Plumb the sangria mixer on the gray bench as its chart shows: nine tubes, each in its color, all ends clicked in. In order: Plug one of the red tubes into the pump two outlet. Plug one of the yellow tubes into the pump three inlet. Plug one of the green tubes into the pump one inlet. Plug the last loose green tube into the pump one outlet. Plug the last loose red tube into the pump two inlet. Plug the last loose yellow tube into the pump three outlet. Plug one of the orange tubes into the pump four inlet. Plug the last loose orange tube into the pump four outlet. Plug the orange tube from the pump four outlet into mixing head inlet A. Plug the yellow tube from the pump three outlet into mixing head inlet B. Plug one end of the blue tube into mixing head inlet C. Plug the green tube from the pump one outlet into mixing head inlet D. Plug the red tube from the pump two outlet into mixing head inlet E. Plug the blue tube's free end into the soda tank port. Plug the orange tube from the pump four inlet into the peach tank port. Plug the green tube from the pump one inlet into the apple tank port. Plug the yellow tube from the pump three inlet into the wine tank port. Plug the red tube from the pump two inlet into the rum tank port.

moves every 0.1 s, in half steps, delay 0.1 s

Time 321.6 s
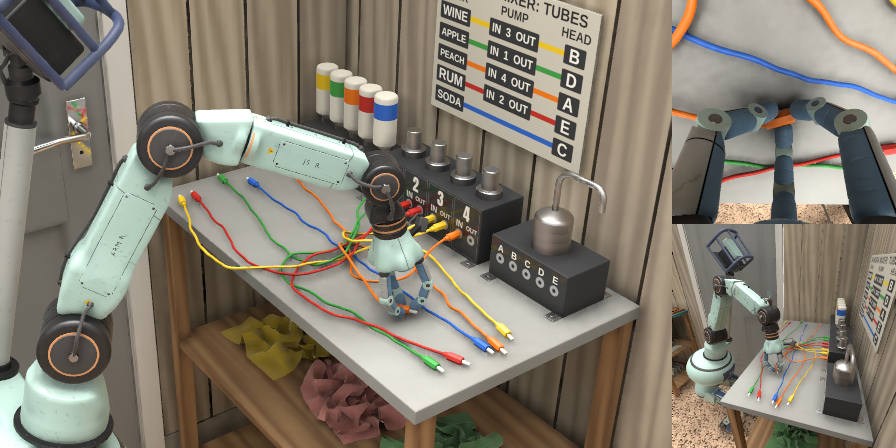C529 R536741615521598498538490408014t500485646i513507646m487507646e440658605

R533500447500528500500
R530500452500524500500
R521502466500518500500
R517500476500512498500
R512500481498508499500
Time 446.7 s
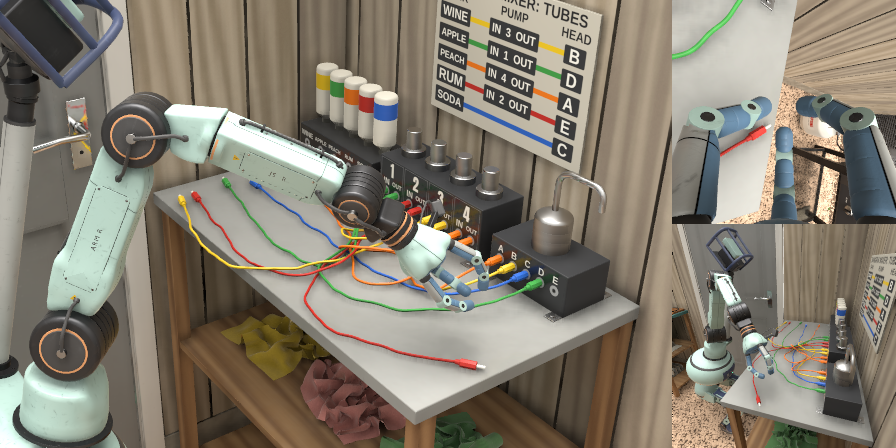C529 R558718587573568496529464411027t500478647i519510647m481511647e429652600

R482562465498522500500
R497556478500514500500
R506544488500508500500
R505526495
hold
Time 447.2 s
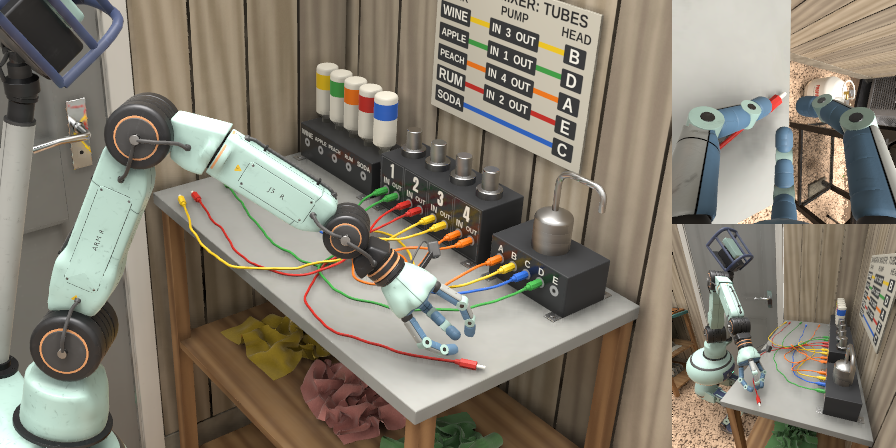C529 R554732578572568484513464408027t500478647i519510647m481511647e432653600

hold
hold
R505490497501502506500
R507482496503504512500
R510486498505506519500
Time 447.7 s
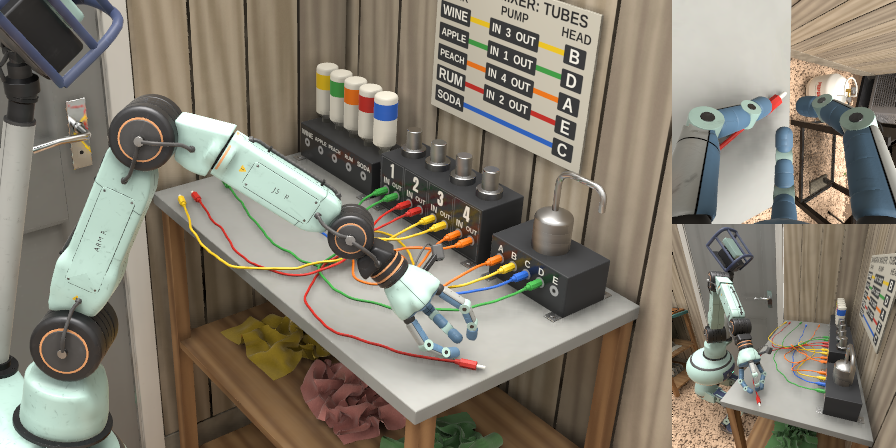C529 R555732578569570483513464407027t500478647i519510647m481511647e432653600

R514492499506506525500
R518496498508506527500
R519500495509506529500
R519506495509506529500
R518510496508508527500
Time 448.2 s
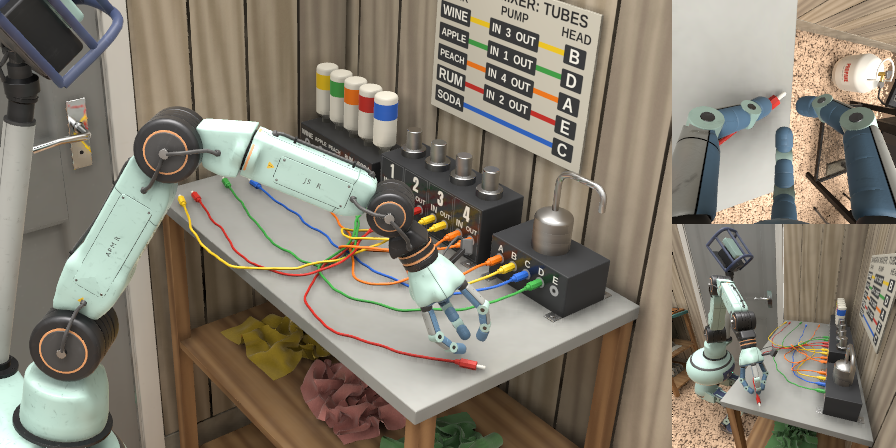C529 R559731577549586484515474405027t500478647i519510647m481511647e442657598

R514516497507506523500
R510524498506504515500
R506528499504502507500
R502526500
R500522500
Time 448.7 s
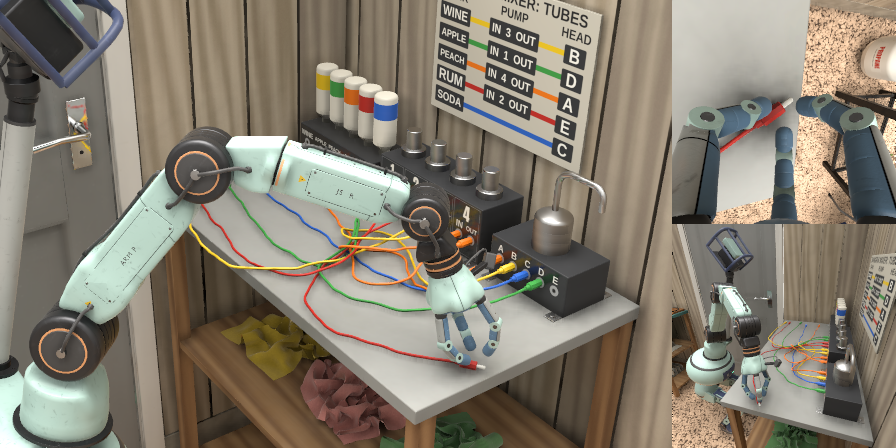C529 R561738576535593487514481403027t500478647i519510647m481511647e454664596

R500518500
R500514500
R500510500
R500506500
hold
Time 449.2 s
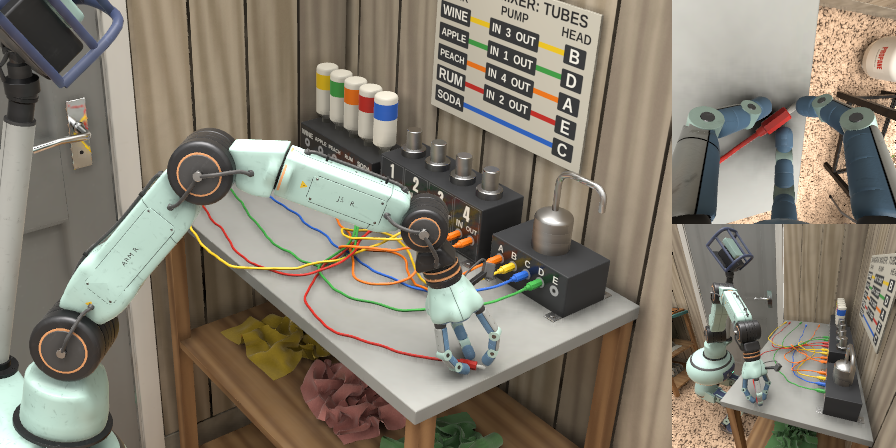C529 R561741576535593487514481403027t500478647i519510647m481511647e454665596

hold
Rt500505500i495497500m504497500
hold
R500504500t500505500i495497500m504497500
Rt500505500i494497499m504497500
R500502500t500504500i499500499m504497500
Rt500501499i497498498m502498498
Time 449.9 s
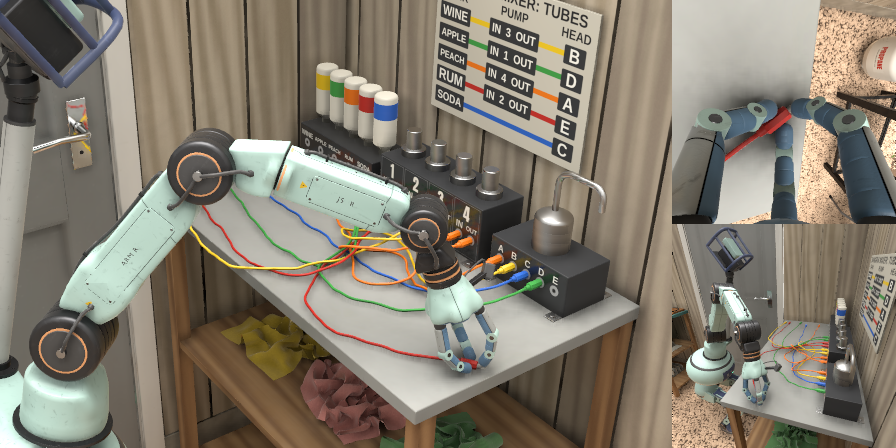C529 R561742576535593487514481403016t500484647i514508647m486509647e454665596

Rt500504497i494497496m506496496
Rt500507496i490494495m510493494
Ri490494495
R500502500i491495496
R500504500
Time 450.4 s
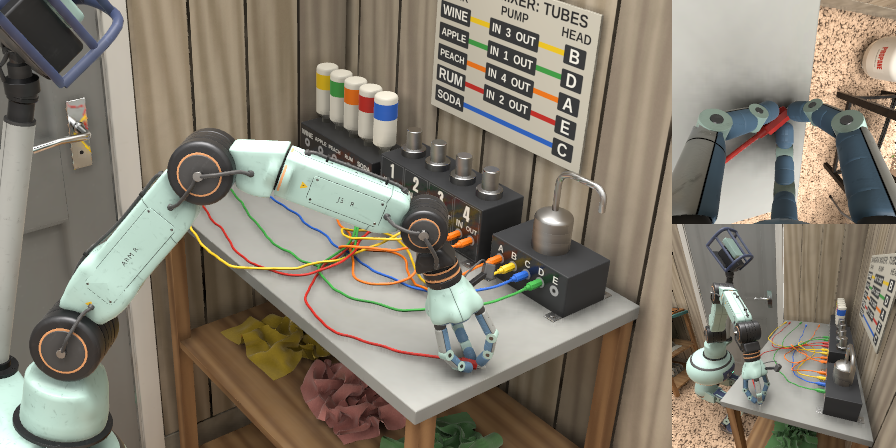C529 R561742576535593487514481403011t500486646i511506645m487508646e454665596

R500506500
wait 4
R500500500
R498490500
R500478500m508492495
R500466500t500507497i494497497
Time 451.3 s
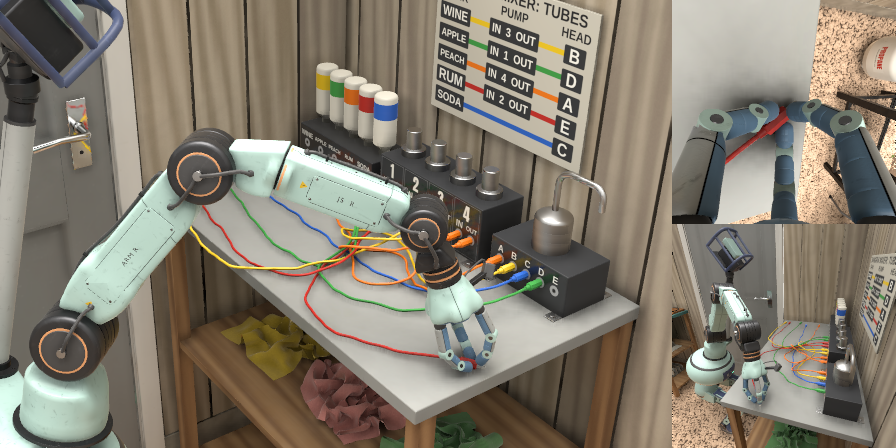C529 R561741576535593487514481403010t500486646i509505645m488508646e454665596

R500466500t500503499i497499499m504498498
R500472500t500503499i496498498m505499498
R500482500t500496502i504503503m497504503
Rt500500501i500500501m501501501
Rt500497501i503502502m497503502
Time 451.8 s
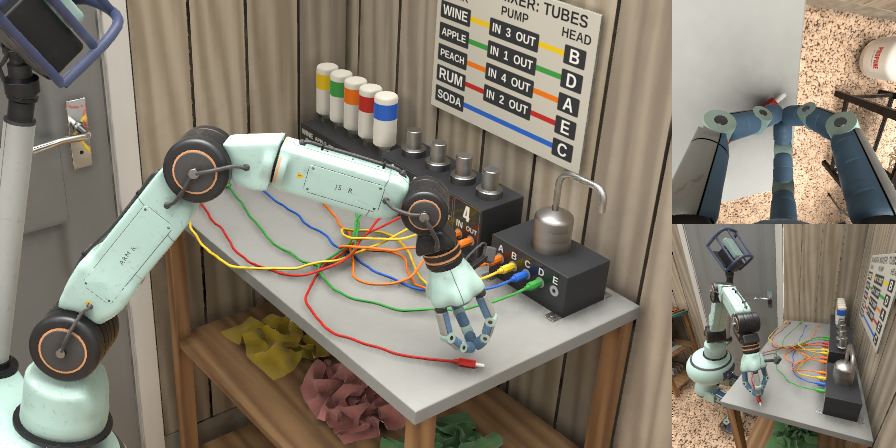C529 R561733576535593487514481403001t500490644i506503643m492503644e453664596

Rt500502499i498499499m503499499
Rt500499501i501501501m499501501
R496500501499500496500t500499501i502501501
R490500502495500489500t500495501i506503501m495503501
R485500506494500481500t500492500i509505501m492505501
R479500507490500476500t500491501i510506501m491505501
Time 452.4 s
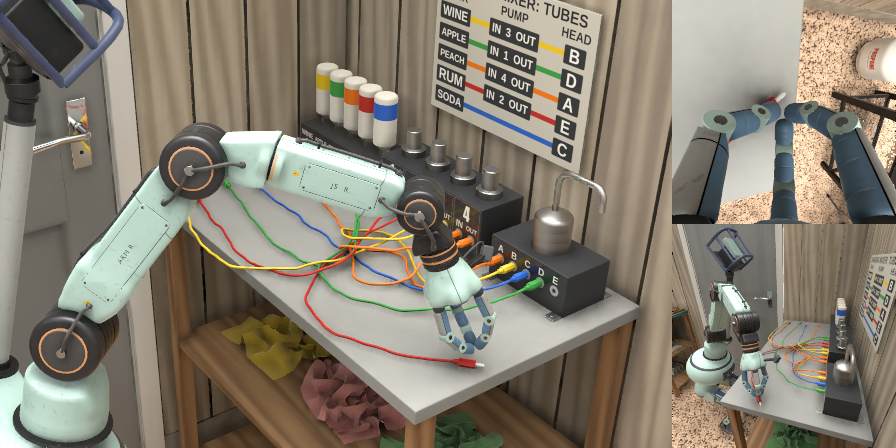C529 R560733576539591486513479403006t500487646i509505645m490506646e450662596

R475502506489502470500
R473504506488502466500
R473504508488500468500t500499500
R479504507490500476500
R487504505494500483500
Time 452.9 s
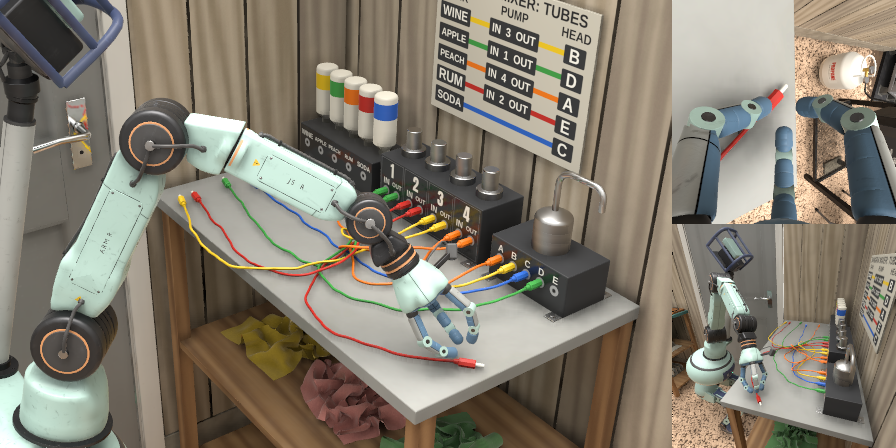C529 R554734578562575477505467406026t500478647i519511646m482511647e435654601

R493504504495500489500
hold
R498500500500500498500
hold
R500500500
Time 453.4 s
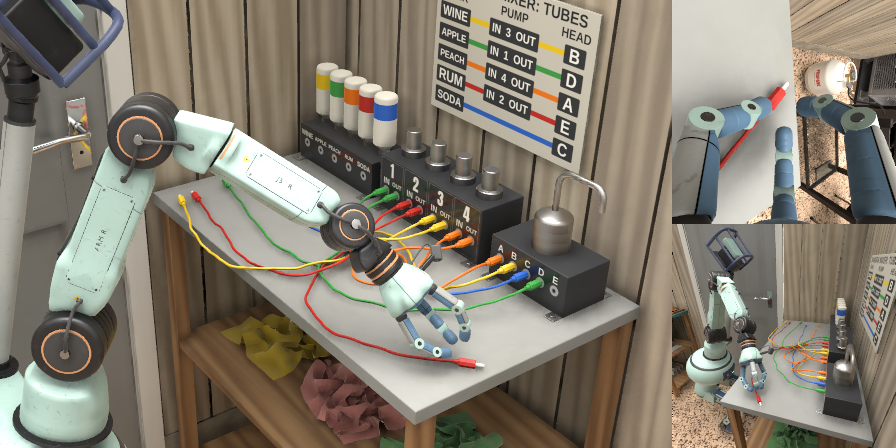C529 R552734579569568475503463407027t500479647i519511646m481511647e431653601

hold
hold
R508504498500494500500
R518508496500490500500
R523514493500488500500
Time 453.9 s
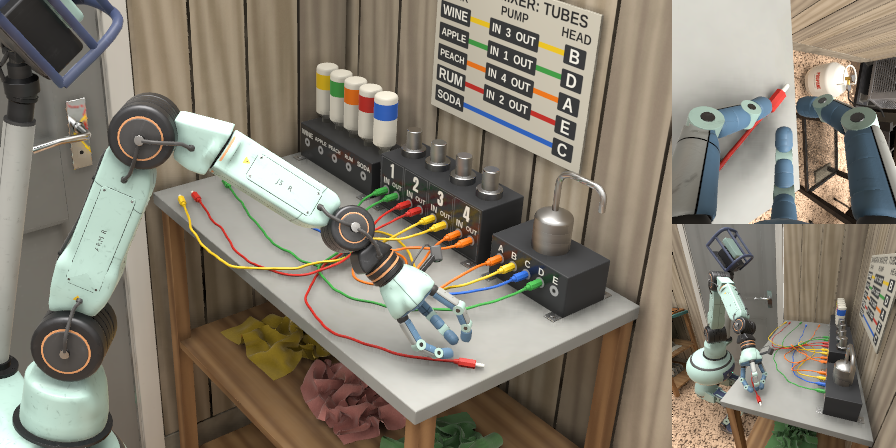C529 R553735579570568477505463407027t500479647i519511646m481511647e432653601

R523518493500490500500
R514520497500494500500
R506520499
R500518500
R500516500
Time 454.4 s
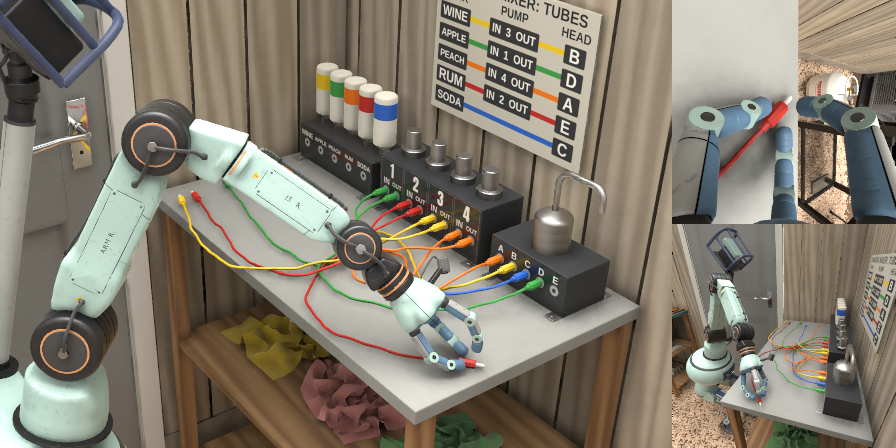C529 R557740578571568481511463408027t500479647i519511646m481511647e437655600

R500510500
hold
hold
R500506500t500504500i495497500m504497500
R500508498i491495500
R500508498t500504500i496498500m504497500
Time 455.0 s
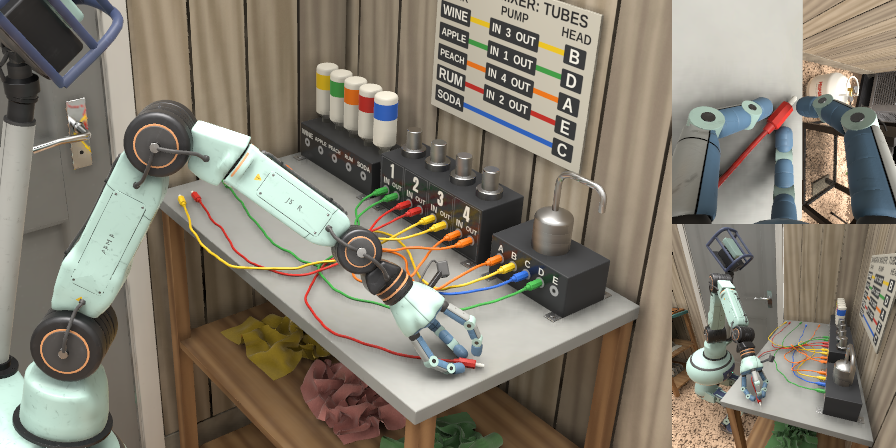C529 R557741578571568481511464407025t500480646i518511647m482510647e438655600

R500508498t500503501i495497500m504497500
Rt500501501m500499500
R501508498t500500499i496497498m503497498
R501510498t500503498i493496496m507494496
Rt500505497i490495494m510492494
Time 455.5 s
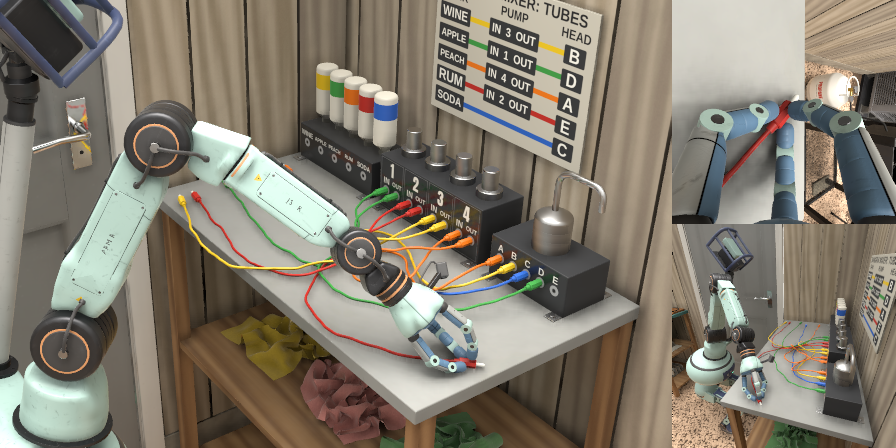C529 R557742578571568481511464407013t500486646i511507647m486509647e438655600

Ri492496495
R500504498i493496496
R500494498
R500484498m508492495
R500472500t500504499i497499499m506493496
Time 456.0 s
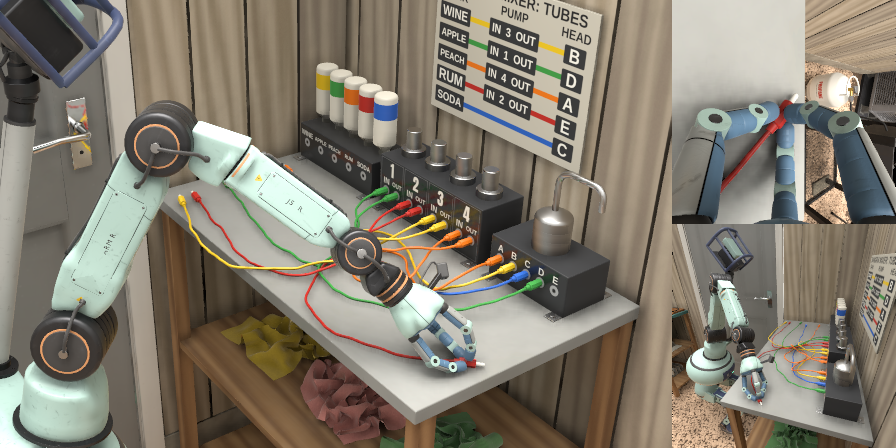C529 R557742578571568481511464407008t500486645i507504644m488509646e438655600

R500466500t500503499i501501501m505494497
R500468500i502502501
R500474500t500504498m505494497
hold
Rt500502499i503501501m501495498
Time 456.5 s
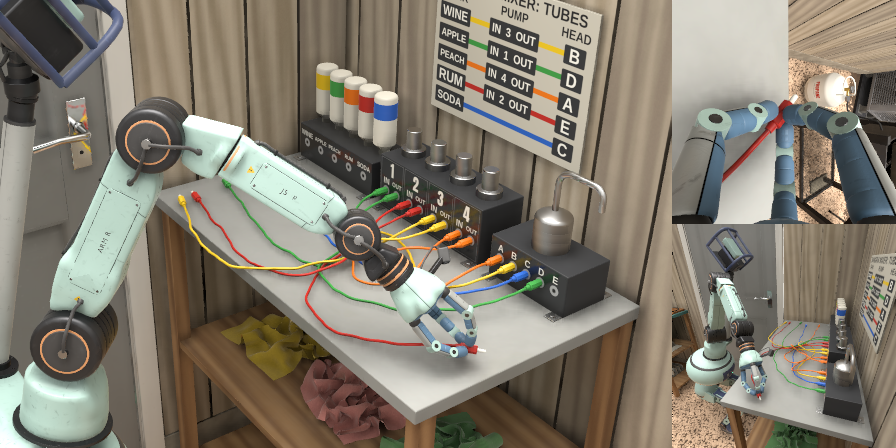C529 R557734578571568481511463408008t500485646i507504644m488508646e435654600

R500500500i501500500m502496498
hold
hold
R502488500500498500500
R504476501500496502500
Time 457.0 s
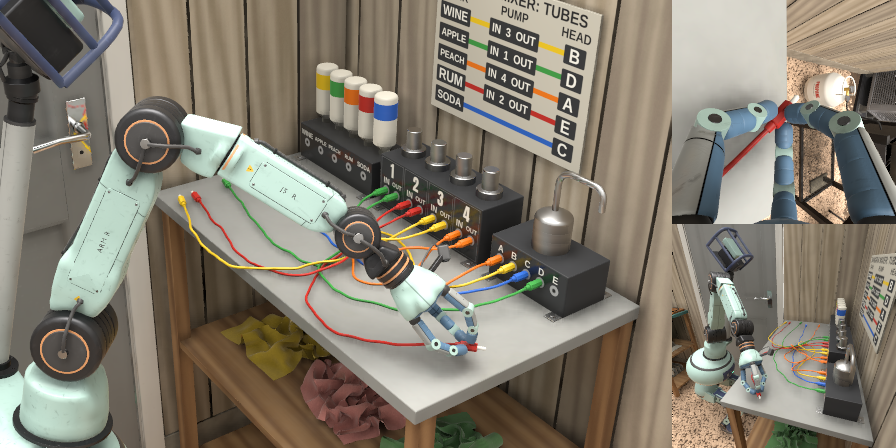C529 R557733578571568481511463408010t500485646i508505644m487508646e435654600

R508470506501492504500
R511468512501486504500
R521470518501480506500
R528474524502474510500
R534484531502470510500
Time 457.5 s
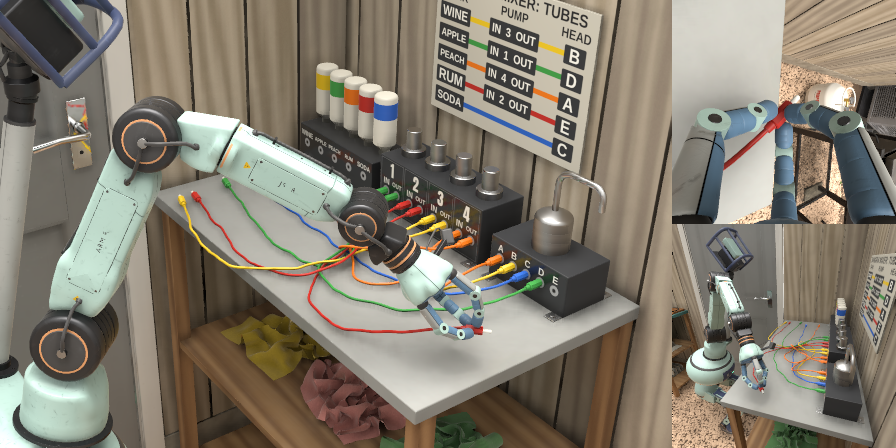C529 R560726580570571489521464409010t500485646i508505644m487508646e435654600

R537490535500466510500
R539496536500466508500t500503498i498499499m503496498
R540500538501466506500t500503499i499500500m502496499
R540504538501466504500t500503498i498499499m503496498
R540506538500466500500t500504498i498499499m504495497
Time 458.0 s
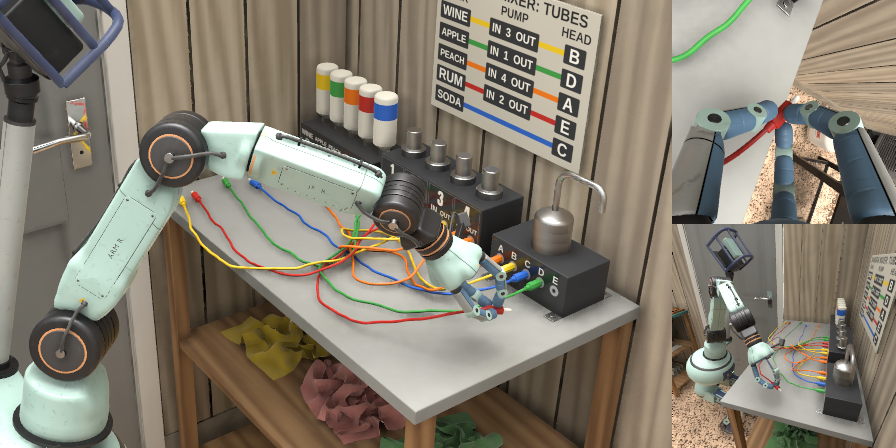C529 R570724590563577509550468420010t500485645i507504644m487507646e446659597

R537508537501466496500t500505498i497498499m506495497
R537510537503466493500t500504499i499499500m504496498
R542514538504468491500t500505498i498499499m505495497
R544516541506468490500t500506497i498498498m507494496
R544522541508472490500i497498498m508494496
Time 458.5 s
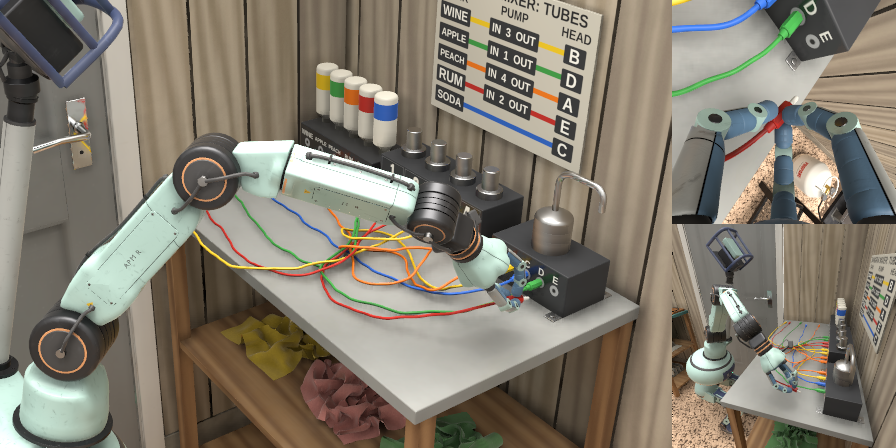C529 R581726601560575529572467439008t500485646i506503643m487507646e458668594

R544524537506480492500t500507497i497498498m508493495
R535522529505488495500m508493495
R525516519t500505497i500499500m506494496
R512506507t500504498i501500501m505495497
R502502501500500498500i502501501
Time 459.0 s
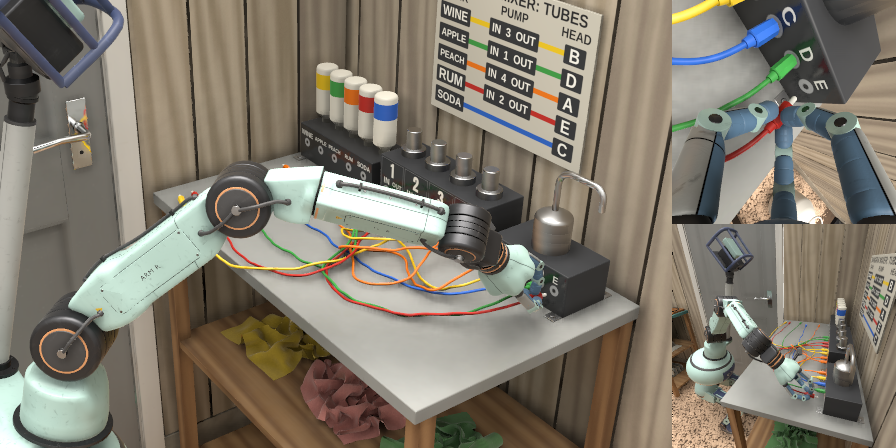C529 R591732610558570542579465450007t500485645i505503642m487507646e469678593

hold
hold
Ri499500500m504495497
Rt500502499i501501501m502497499
hold
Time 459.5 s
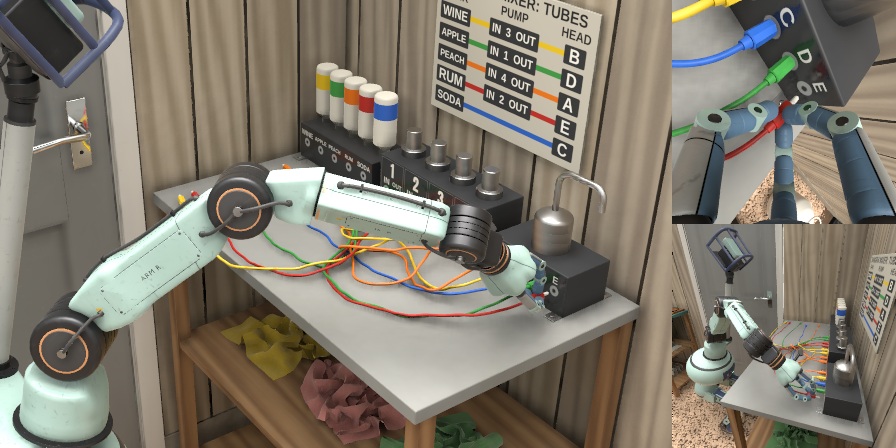C529 R591732610558570542579464450009t500485645i507503643m487507646e469678593

hold
hold
hold
hold
hold
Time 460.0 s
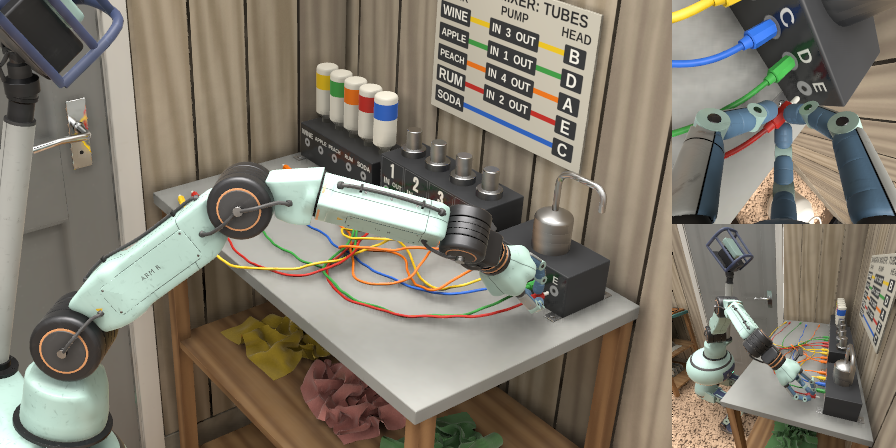C529 R591732610558570542579464450010t500485645i507504644m486507646e469678593

hold
R510502506501496498500
R519504512505494497500
R521502510513496503500
R515500505519498512500
R510500500524500515500t500503499m504497498
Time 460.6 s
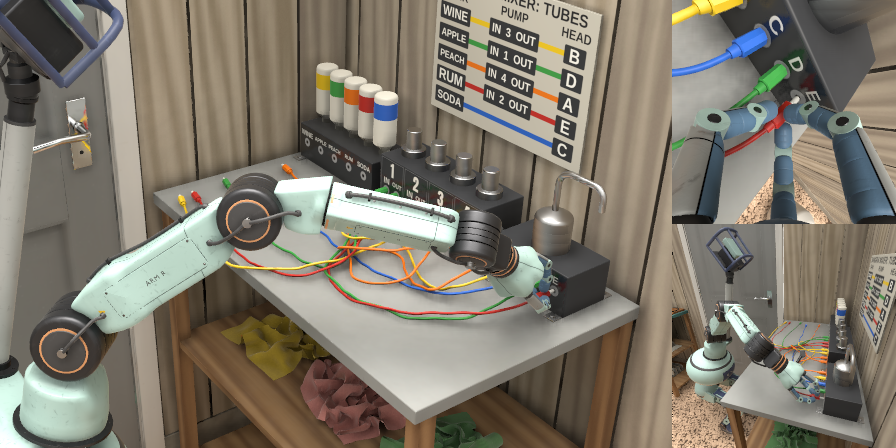C529 R595732612556568548581469450010t500485645i507504644m486507646e472682592

R508502500522500513500i498499499m505497497
R507500504502500500500i499500500m504497498
R504500507480500486500t500504498i499499499m505497498
R498500511470500478500t500505498i498499499m505496498
R500500508468500477500t500506497i497498498m506496497
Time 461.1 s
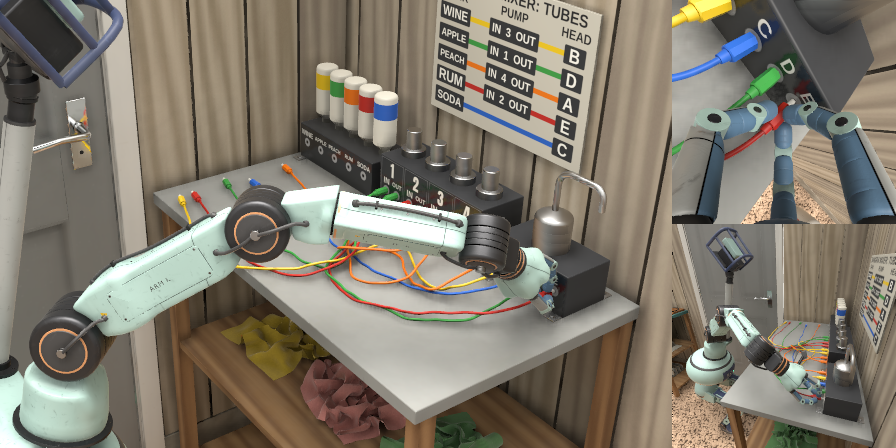C529 R596732613556567548581470449009t500485645i506504644m487507646e475687590

R500500508466500477500t500506497i497498498m508495496
R500502508471500480500t500507497i496498498m509495495
R501500504493500496500t500505498
R506500499517500512500t500505498
R507500496522500517500t500505498m507495496
